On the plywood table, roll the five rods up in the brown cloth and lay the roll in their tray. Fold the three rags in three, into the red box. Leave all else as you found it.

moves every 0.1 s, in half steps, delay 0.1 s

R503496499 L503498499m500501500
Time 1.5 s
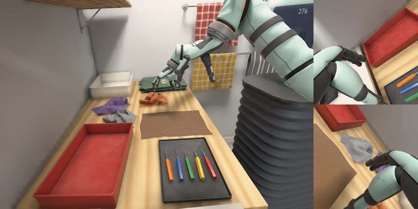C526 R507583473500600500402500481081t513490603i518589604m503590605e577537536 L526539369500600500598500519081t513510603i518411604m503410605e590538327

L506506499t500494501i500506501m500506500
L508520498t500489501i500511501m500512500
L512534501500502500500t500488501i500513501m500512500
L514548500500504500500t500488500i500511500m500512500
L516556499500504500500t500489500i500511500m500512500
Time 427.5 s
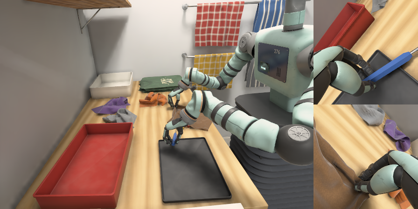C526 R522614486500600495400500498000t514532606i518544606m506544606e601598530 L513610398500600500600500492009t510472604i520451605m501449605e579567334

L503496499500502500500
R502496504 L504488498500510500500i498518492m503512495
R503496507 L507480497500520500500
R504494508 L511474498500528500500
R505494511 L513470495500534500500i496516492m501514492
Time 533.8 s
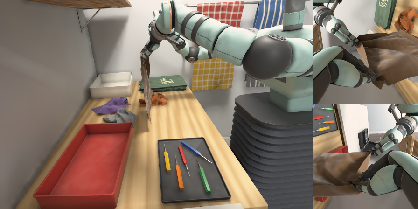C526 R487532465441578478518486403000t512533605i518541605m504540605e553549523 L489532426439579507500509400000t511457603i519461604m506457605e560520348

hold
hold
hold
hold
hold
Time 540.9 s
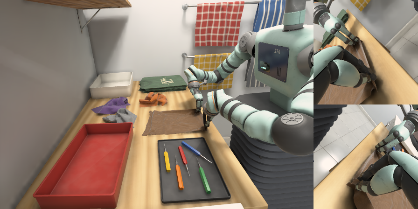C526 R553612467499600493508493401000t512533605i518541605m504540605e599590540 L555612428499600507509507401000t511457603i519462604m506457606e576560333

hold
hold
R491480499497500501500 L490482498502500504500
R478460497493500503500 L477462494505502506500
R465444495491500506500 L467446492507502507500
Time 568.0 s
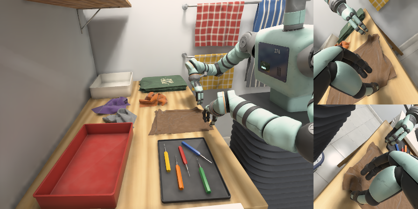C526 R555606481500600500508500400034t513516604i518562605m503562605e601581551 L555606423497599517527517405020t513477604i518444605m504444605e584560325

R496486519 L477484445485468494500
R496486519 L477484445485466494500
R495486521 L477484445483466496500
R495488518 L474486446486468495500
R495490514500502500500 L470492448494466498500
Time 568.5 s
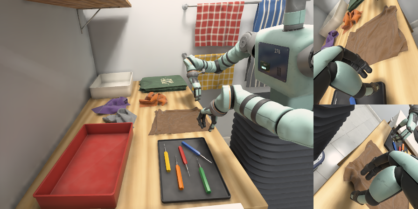C526 R553603487500600500507500400034t513516604i518562605m503562605e602577555 L548602407499600502556502417020t513477604i518444605m504444605e587552319

R499490512 L466498447498464499500
R499492512 L463500448498464499500
R498492510 L463500448499464502500
R498492510 L463502448499464502500
R498492510 L462502449499464502500
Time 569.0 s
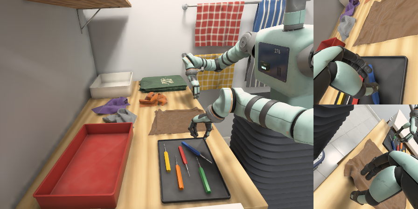C526 R552601490500600500506500400034t513516604i518562605m503562605e602575557 L537602392500600500581500441020t513477604i518444605m504444605e592549315

R500492510 L462500449499464502500
R500490510 L463500448500464500500
R498490510e500500500 L465500449500464500500
R498492510500502500500 L465500449499464502500
R500494510 L462500449499464502500
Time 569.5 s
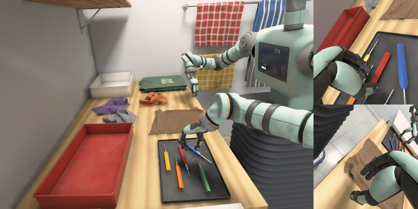C526 R551599493500600500506500400034t513516604i518562605m503562605e603573558 L526603378500600501596500473020t513477604i518444605m504444605e595548313

R499492512 L462502449499464502500
R496492512 L465504449499466502500
R494490523500502500500 L470508455500472500500
R488486545500504500500 L479512464500486500500
R481484562500504500500 L488516472499496502500
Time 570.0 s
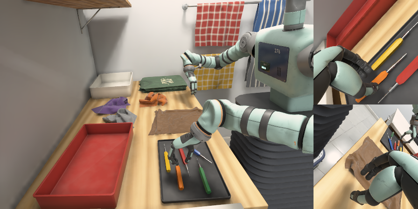C526 R549597498500600500504500400034t513516604i518562605m503562605e604571559 L516605364501600501600499502020t513477604i518444605m504444605e594549314

R479484568500504500500 L492522480
R479486568502506501500e506482512 L496524488
R479486568502506501500e502484508 L500526493
R481486562e502482508 L501524496
R487488547502504501500e498486506 L501518498
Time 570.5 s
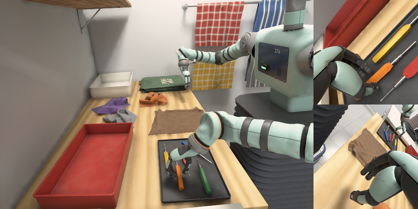C526 R543594517500600499500499400034t513516604i518562605m503562605e607565564 L515613360500600500600500503020t513477604i518444605m504444605e595552314

R492492529 L503510499
hold
R502496501
hold
hold
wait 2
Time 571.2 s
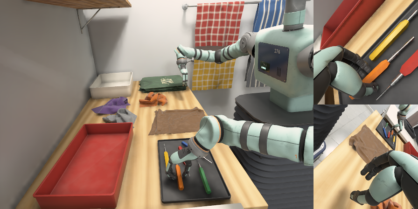C526 R541593523500600500498500400034t513516604i518562605m503562605e607563565 L515615360500600500600500503020t513477604i518444605m504444605e595554315

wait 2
Lt500496500i500504500m500503500
Lt500495500m500504500
Li500504500
Lt500496500i500504500m500504500
Lt500501500i500503500m500499500
Lt500495498i500502499m500501499
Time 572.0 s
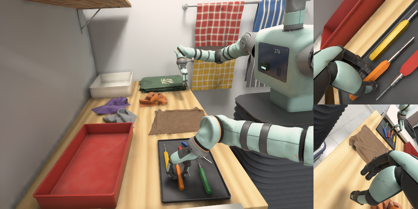C526 R541593523500600500498500400034t513516604i518562605m503562605e607563565 L515615360500600500600500503013t513474605i518448605m503448605e595554315

Lt501490497i500505498m500502499
Lt501485495i500507497m500504498
Lt501487496m500504499
hold
Li499508498
hold
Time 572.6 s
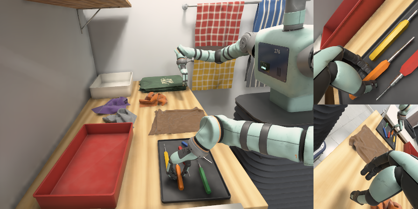C526 R541593523500600500498500400034t513516604i518562605m503562605e607563565 L515615360500600500600500503011t513472604i518448605m503448605e595554315

hold
hold
L500480500
L501462506
L505458525498500499500
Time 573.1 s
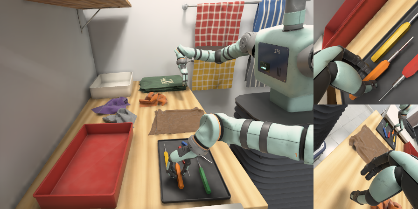C526 R541593523500600500498500400034t513516604i518562605m503562605e607563565 L514612360500600500600500503011t513472604i517448605m503448605e595553314

L510466548
L512480567
L513492572
L514496575
L514496575
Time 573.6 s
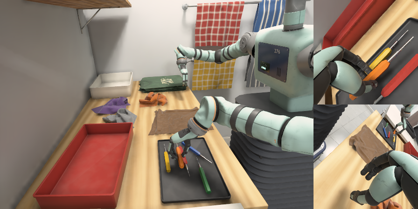C526 R541593523500600500498500400034t513516604i518562605m503562605e607563565 L517607376500600499600500503011t513472604i517448605m503448605e589554318

L514496575500498500500
L515498576
L513498577e461518549
L514498575e463516550
L514496575e465520554
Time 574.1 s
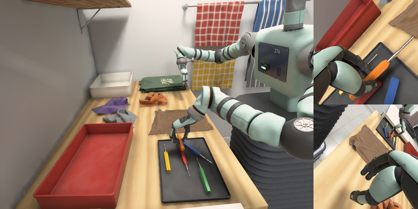C526 R541593523500600500498500400034t513516604i518562605m503562605e607563565 L520607398500600499600500504011t513472604i517448605m503448605e579561330

L514498575e467520558
L514498575
L515496576502500501500
L516496575502498501500
L515498573
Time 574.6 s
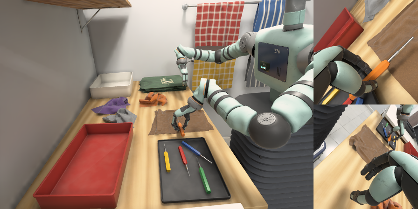C526 R541593523500600500498500400034t513516604i518562605m503562605e607563565 L523607419500600500600500504011t513472604i517448605m503448605e570566347

L515502573
L515508573
L515518569e489510565
L516526562
L511530537
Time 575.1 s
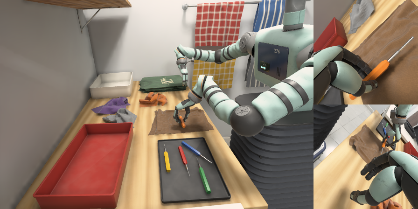C526 R541593523500600500498500400034t513516604i518562605m503562605e607563565 L527611440500600499600500505011t513472604i517448605m503448605e565570366

R502496497 L505528511
L503516499
hold
hold
hold
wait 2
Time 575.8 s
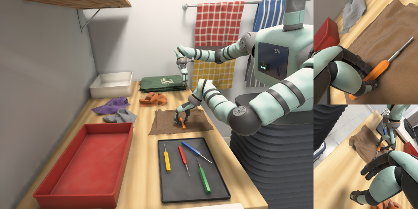C526 R541593523500600500498500400034t513516604i518562605m503562605e607563565 L528616443500600500600500505011t513472604i517448605m503448605e566573370

L501498496
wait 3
Lt501487496m500504498
Lt501490497i500507498m500503499
Lt500497499i500502499m500500499
Lt500503500i500498500m500498500
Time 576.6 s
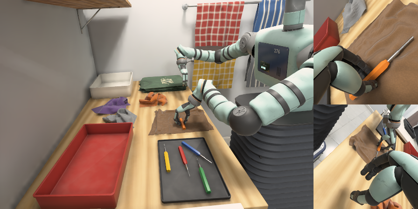C526 R541593523500600500498500400034t513516604i518562605m503562605e607563565 L528616443500600500600500505011t513472604i517448605m503448605e566573370

Lt500504500i500497500m500497500
Lt500504500i500497500
Li500497500
Lt500501500
hold
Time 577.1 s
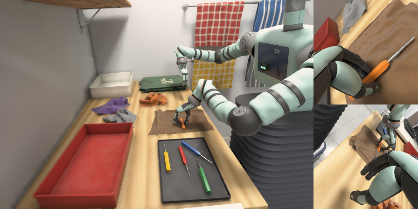C526 R541593523500600500498500400034t513516604i518562605m503562605e607563565 L528616443500600500600500505019t513477604i517445605m503445605e566573370

hold
L503478499i501499500
L501462496t500497500i500501500
L495458479t500493499i500505499m500502500
L490460462t501491498i500506498m500503499
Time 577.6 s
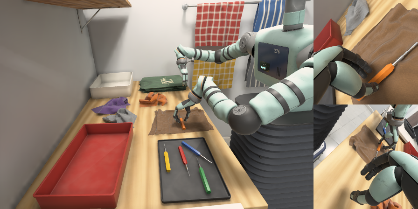C526 R541593523500600500498500400034t513516604i518562605m503562605e607563565 L527611442500600500600500505018t513475604i518444605m503445605e566572370

L485474444t500502500i500499500m500500501e497480454
L481488433i500497501e503482443
L478494429e508486442
L478496429t500503501m500499500
L477494431
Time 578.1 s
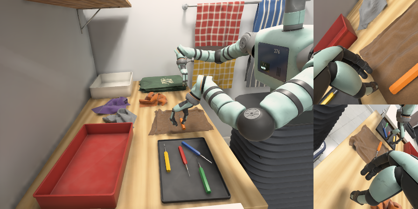C526 R541593523500600500498500400034t513516604i518562605m503562605e607563565 L522606425500600500600500505018t513475604i518445605m503445606e566567356

L477494431500498500500
L480496430
L478496429
L478494429
L478494429
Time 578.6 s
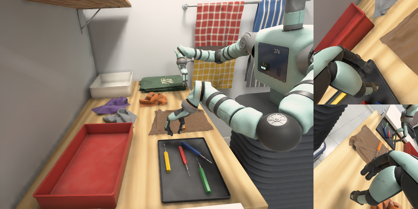C526 R541593523500600500498500400034t513516604i518562605m503562605e607563565 L515606406500600500600500505019t513476604i518445605m503445606e572564341

L478496429
L477496431
L478496429e518478466
L479500432e519480469
L482520439
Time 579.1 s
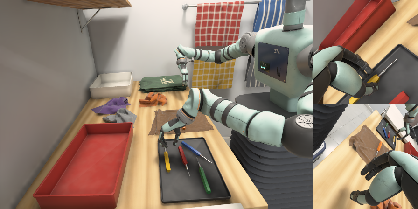C526 R541593523500600500498500400034t513516604i518562605m503562605e607563565 L509605387500600500600500506019t513476604i518445605m503445606e578559330

L486536449
L493538471
L498530489
L501516498
hold
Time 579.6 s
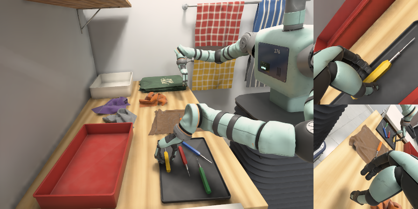C526 R541593523500600500498500400034t513516604i518562605m503562605e607563565 L506614378500600500600500506019t513476604i518445605m503445606e582560327

hold
L503498499
Lt500497500i500503500m500503500
Lt500495500i500505500m500506500
Lt500495500i500505500
